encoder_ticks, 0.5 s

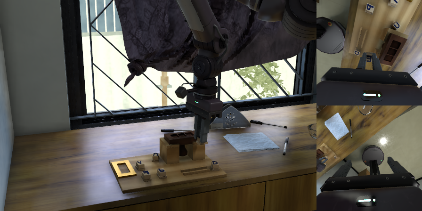R joints 131 2 -103 84 -84 42 169, 440 52 388, 0 0 -100, 0 -100 0, 110. L joints -22 115 -14 115 -48 2 74, 345 457 100, 1 7 -100, 71 70 6, 17. Torso joints 810. Base. Camera -669 329 491, 93 23 -28, 24 -97 -1
3536,2066,876,2998,1094,2522,3974,110,1796,3351,1893,3357,1498,2075,2891,17,810,0,0,2048

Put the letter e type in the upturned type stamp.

3536,2064,875,2996,1094,2522,3974,110,1990,3533,1696,3418,1649,2170,2304,0,810,0,0,2048
